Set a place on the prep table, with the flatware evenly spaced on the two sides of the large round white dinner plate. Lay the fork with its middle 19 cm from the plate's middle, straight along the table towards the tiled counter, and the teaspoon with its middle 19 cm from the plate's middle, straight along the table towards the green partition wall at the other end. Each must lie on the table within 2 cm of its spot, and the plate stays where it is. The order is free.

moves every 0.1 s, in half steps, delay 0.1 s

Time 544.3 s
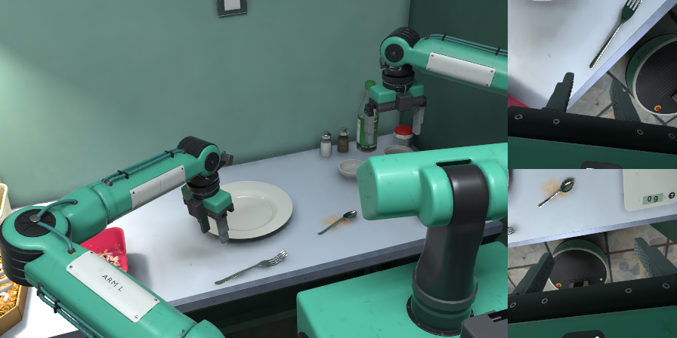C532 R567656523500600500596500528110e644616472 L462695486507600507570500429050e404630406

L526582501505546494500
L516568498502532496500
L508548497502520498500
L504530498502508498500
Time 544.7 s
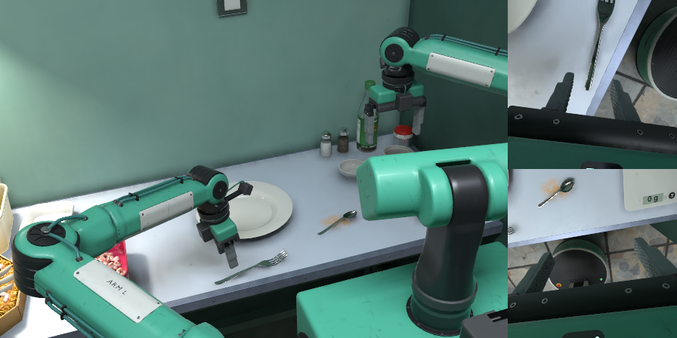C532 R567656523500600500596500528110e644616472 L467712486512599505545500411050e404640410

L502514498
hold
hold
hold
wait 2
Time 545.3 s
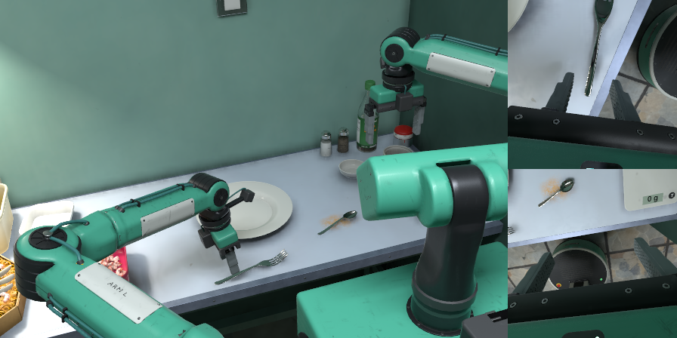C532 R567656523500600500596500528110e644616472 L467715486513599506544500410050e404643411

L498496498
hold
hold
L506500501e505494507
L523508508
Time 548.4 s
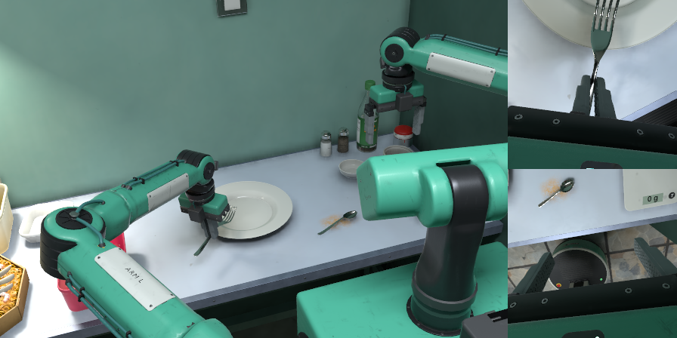C532 R567656523500600500596500528110e644616472 L454711511506599512592499460007e412641420

L432506562502434502500e531504533
L429510563502436502500
L432518560500444500500
L441526552500456500500
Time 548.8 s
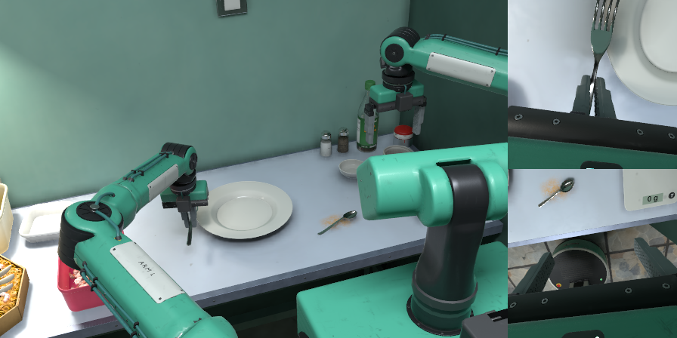C532 R568656523500600500596500528110e644616472 L439713524499599514600500507007e417642426

L458532538502470502500
L474532523502482502500
L485526511502492500500
L496518504
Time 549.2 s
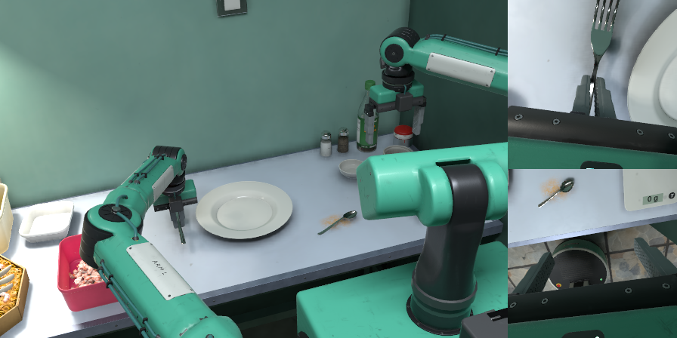C532 R567656523500600500596500528110e644616472 L430720532497599513596500527007e423648433

L500508500
hold
L500498496
hold
hold
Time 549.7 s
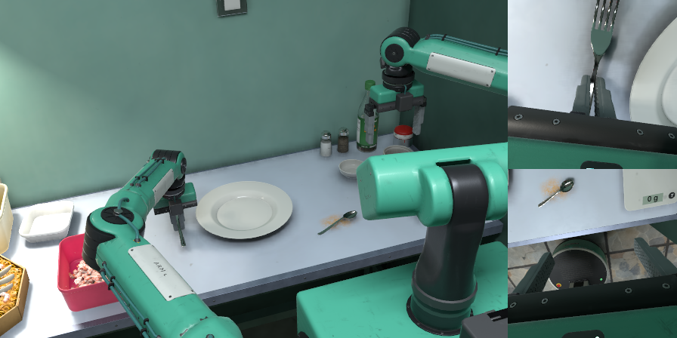C532 R568656523500600500596500528110e644616472 L430722532497599514596499527007e424650433

L498508496500498502500
L496516496
L498516496e509506509
L498510496500500500526
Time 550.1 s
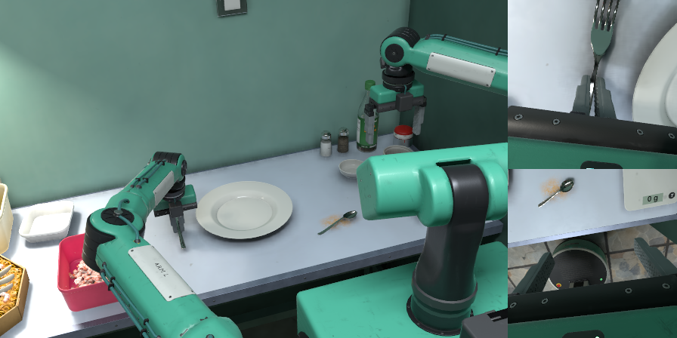C532 R568656523500600500596500528110e644616472 L430724532496599513596500528007e424651433

L500502498
hold
hold
L500494496
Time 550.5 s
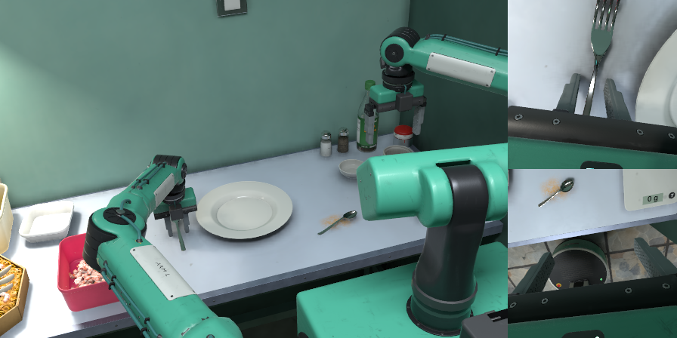C532 R567656523500600500596500528110e644617472 L430725532496599513596500528033e424651433

L500478496
L501458494500500500516
L506434484
L509416473
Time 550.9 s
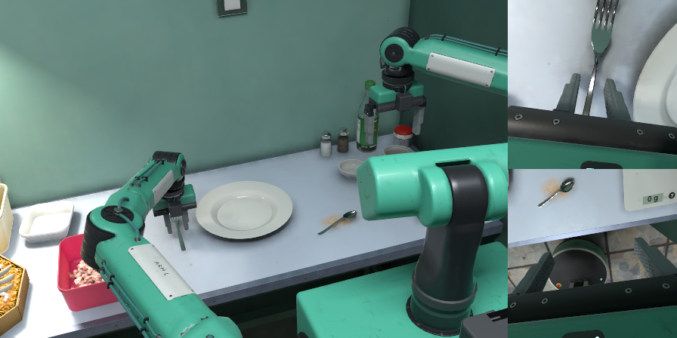C532 R567656523500600500596500528110e644617472 L430721532496599513596500528041e424649433

L512410459e475448467
L515416447e472446461
L515434447e475458465
L513454455
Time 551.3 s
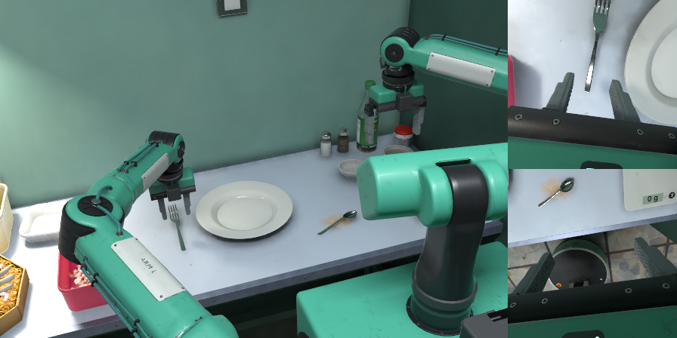C532 R568656523500600500596500528110e644616472 L432704524496599514596500528049e417638425

L507478475
L503492490
hold
hold
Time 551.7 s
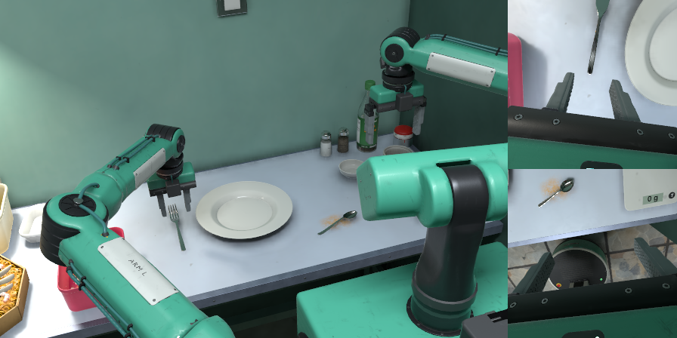C532 R567656523500600500596500528110e644616472 L434698518496599513596500528049e414634420

R486512499502506500489
R468528501504516500478
R445550505504530500500
R429564505506544501490
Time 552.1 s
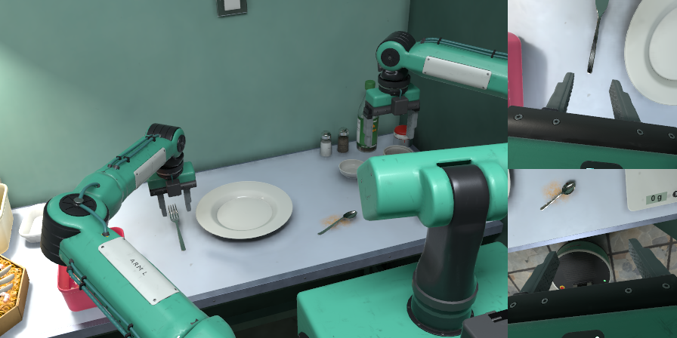C532 R564659524500600501597500523088e642617473 L434698518496599513596500528049e414634420

R423576506506556501500e437510526
R425580505506562501489e433510524
R429584505508568501500e429516525 L500498496
R435586506508570499489e427520523
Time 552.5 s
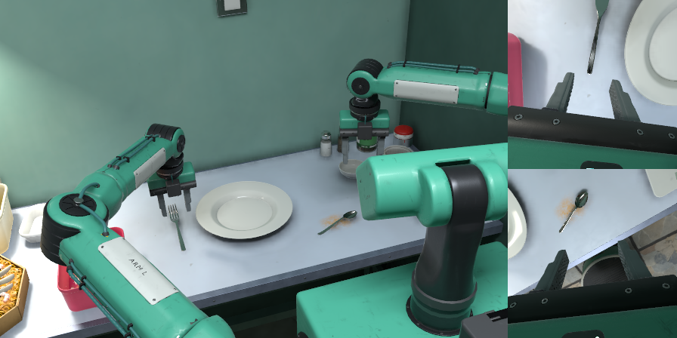C532 R549675525501600504599499484067e630619478 L434698518496599513596500528049e414634420

R441592504506568499500e425526523
R447596503506564499494e428532521
R462594502506556497500e436536520
R472586499506546497500e446538517
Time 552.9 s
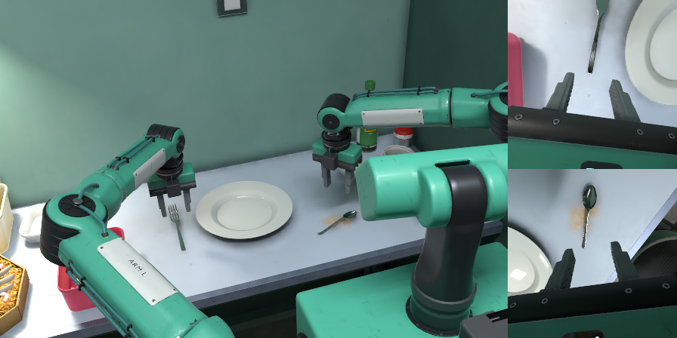C532 R535695527506600507579500438050e615624482 L434698518496599513596500528049e414634420

R484572500504532498500e461534512
R492556499504520498500
R498536500502510498500
R500522498 L502496498
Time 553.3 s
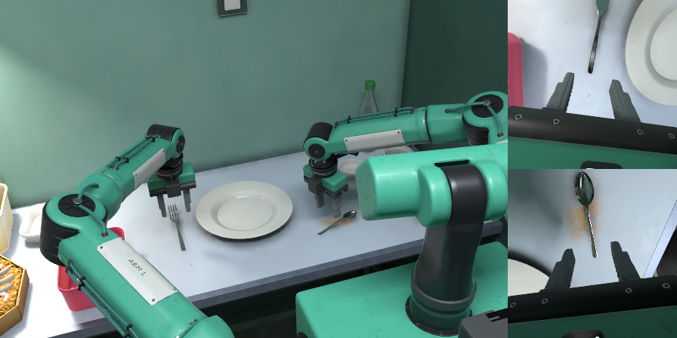C532 R531711527511599508560500420050e606630485 L434698518496599513596500528049e414634420

R502510498
hold
hold
hold
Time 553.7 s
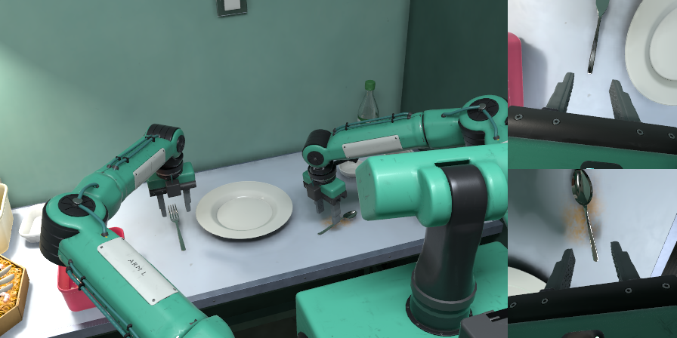C532 R531715527511599508559500419050e605632485 L434698518496599513596500528049e414634420

hold
hold
R502496498
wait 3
R515512508
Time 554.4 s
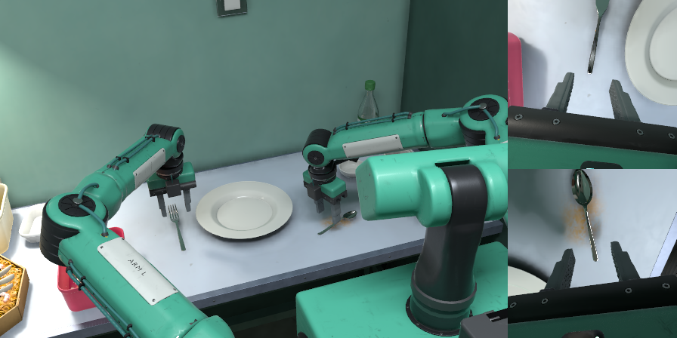C532 R531714527511599508559500419050e605631485 L434698518496599513596500528049e414634420

R526526517
R524538517
R515542510
R508534503
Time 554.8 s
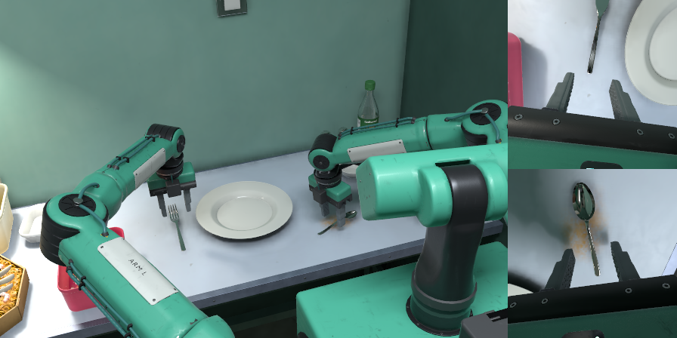C532 R535721530511599508559500419050e607635486 L434698518496599513596500528049e414634420

R502518500502502500500
R502506498e492504501
Re490500501
R500498498
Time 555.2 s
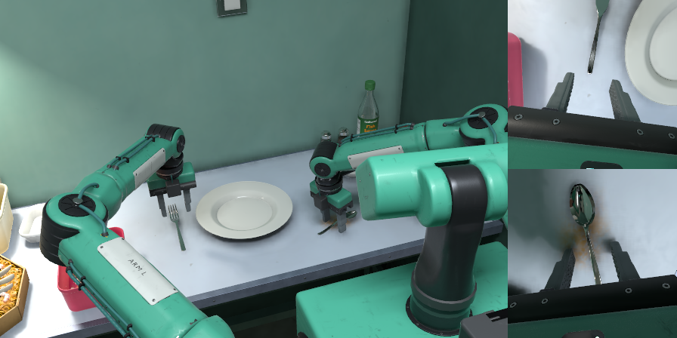C532 R536725531512599509558500419050e607637487 L434698518496599513596500528049e414634420

R500500498500500502460
R500500498500500500460
R502498498500500500460
R502498498500500500478
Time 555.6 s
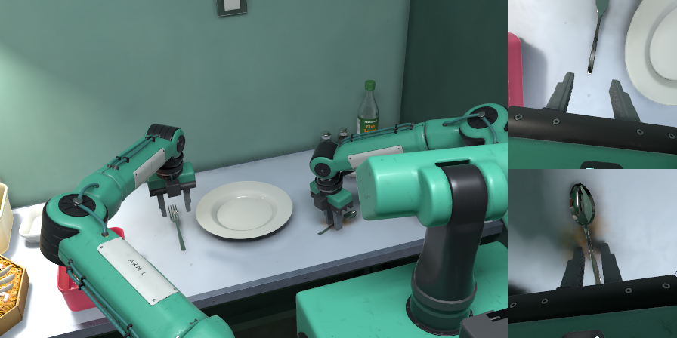C532 R535725530511599509558500419012e607637487 L434698518496599513596500528049e414634420

hold
hold
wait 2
R500478500500496500500
R498458504500488500500
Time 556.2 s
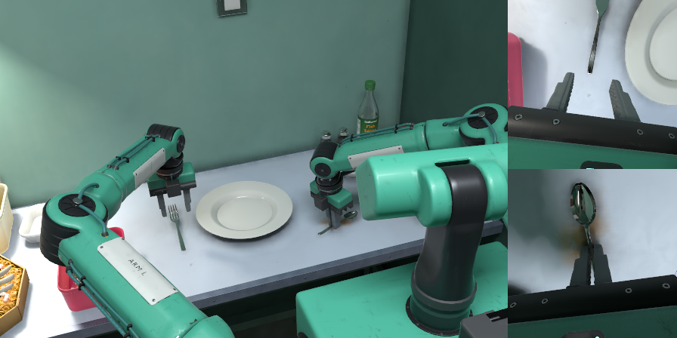C532 R535725531511599508558500419006e607637487 L434698518496599513596500528049e414634420

R492444517500470500500
R485444531500452500500
R478454542500442500500e480502500
R477472548500436500500e472512503
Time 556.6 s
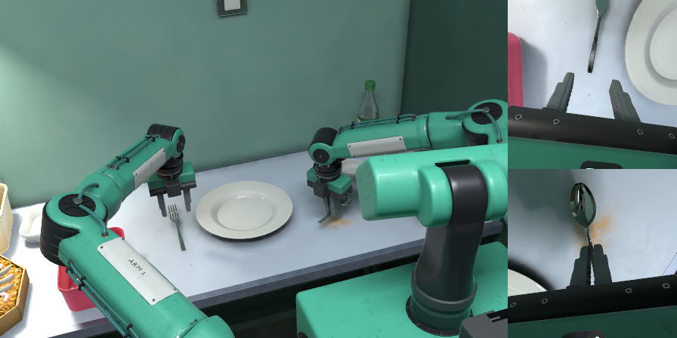C532 R533715534509599510574500433006e607634486 L434698518496599513596500528049e414634420

R475484550500436500500e467522505
R475492550500436500500e465528505
R475500550502434500500e461534506
R475508550502436500500e459540504
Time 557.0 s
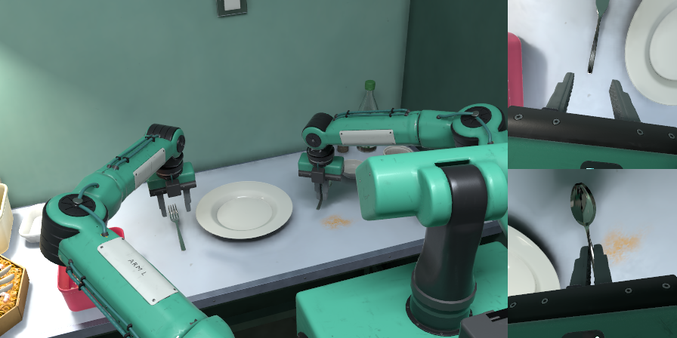C532 R528711545504599512597500474006e602637487 L434698518496599513596500528049e414634420

R477518548502442500500e453542503
R480524542502450500500e454544501
R485532531502464500500
R490536517502476500500
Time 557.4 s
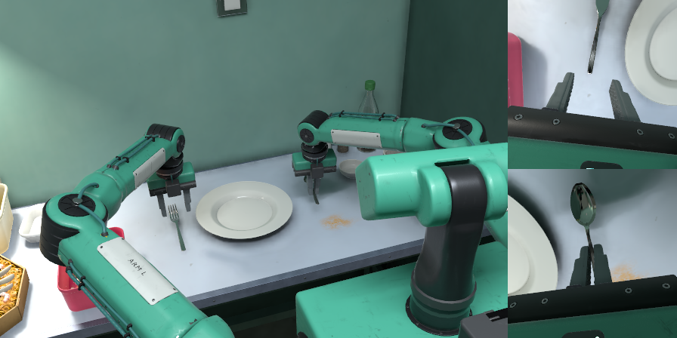C532 R523715556498599513599500517006e594645487 L434698518496599513596500528049e414634420

R495530508502486500500
R500518502
hold
R502500498
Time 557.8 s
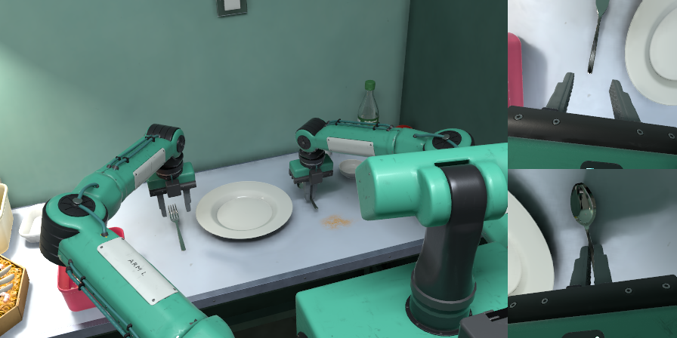C532 R521721559496599514596500528006e590651488 L434698518496599513596500528049e414634420

hold
hold
R502508496
R502516496498502502500
R502516498
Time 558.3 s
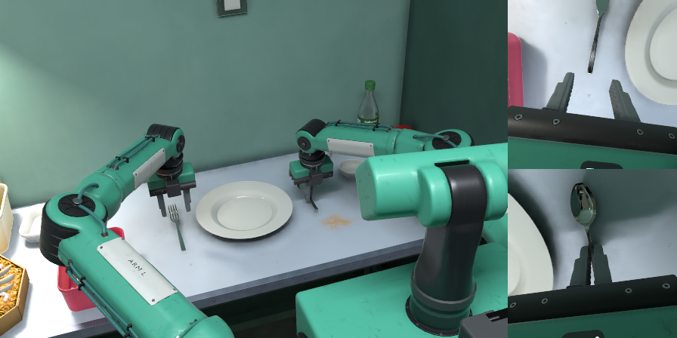C532 R521722559496599514596500528006e590651488 L434698518496599513596500528049e414634420

R502510498500500500527
hold
hold
hold
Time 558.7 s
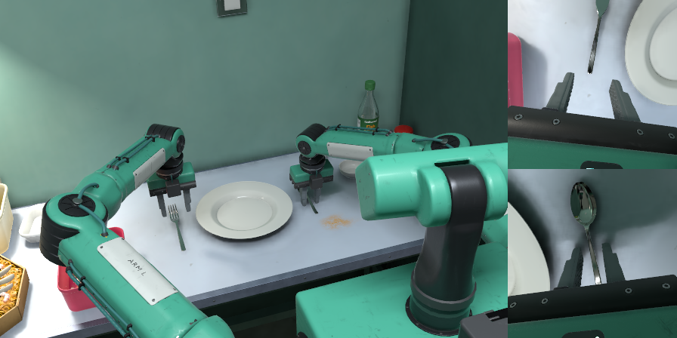C532 R521725558496599513596500528033e590653488 L434698518496599513596500528049e414634420

R502494498
R502480498
R503458494500502500517
R506432484e508460499
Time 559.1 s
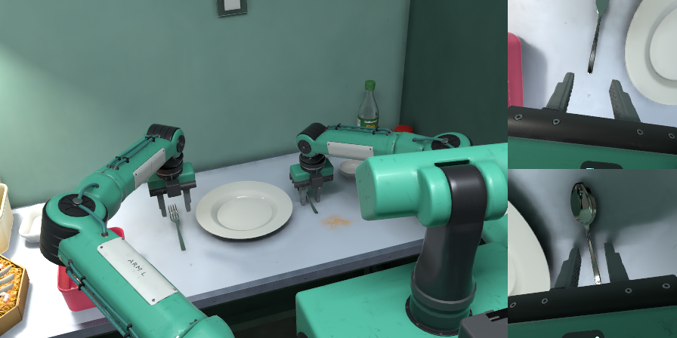C532 R521724558496599513596500528033e590652488 L434698518496599513596500528049e414634420

R509416475500500500500
R514410459
R517418449
R517434449
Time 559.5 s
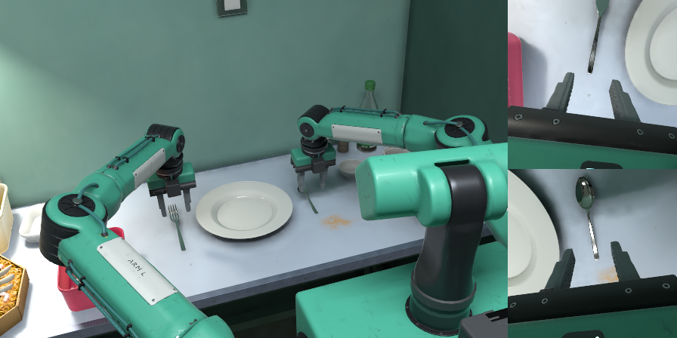C532 R523708553496599513596500527050e597641487 L434698518496599513596500528049e414634420

R515454455e531466493
R509476473
hold
hold
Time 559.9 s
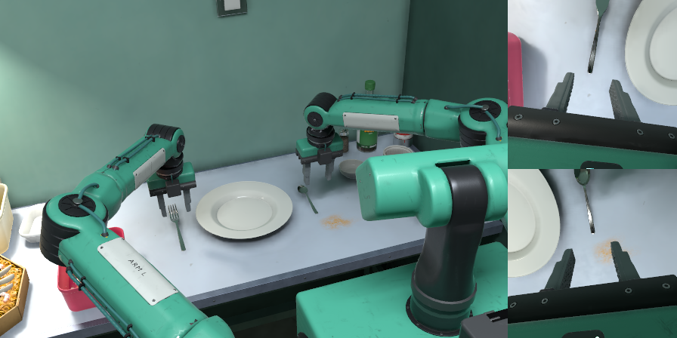C532 R525697545496599514596500527050e605633486 L434698518496599513596500528049e414634420

hold
hold
hold
hold
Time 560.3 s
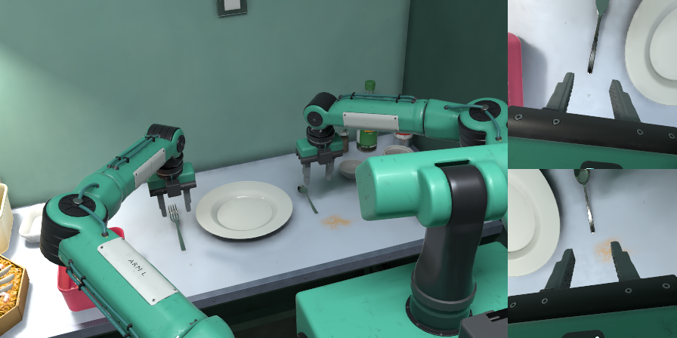C532 R525698545496599513596500527050e605633486 L434698518496599513596500528049e414634420

hold
hold
hold
hold
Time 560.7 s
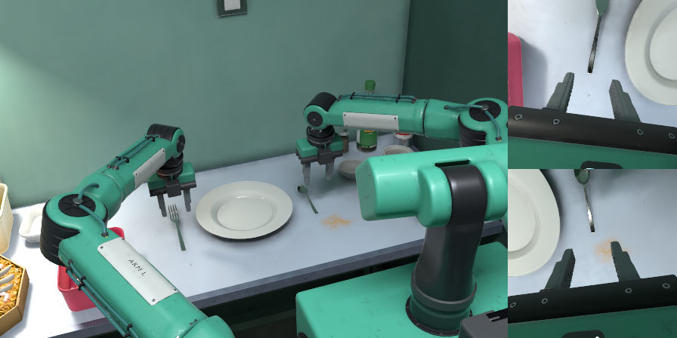C532 R525698545496599513596500527050e605633486 L434698518496599513596500528049e414634420

hold
hold
hold
hold
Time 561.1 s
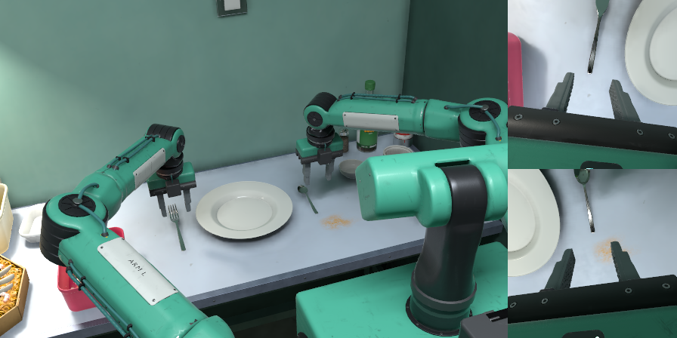C532 R525698545496599513596500527050e605633486 L434698518496599513596500528049e414634420

done
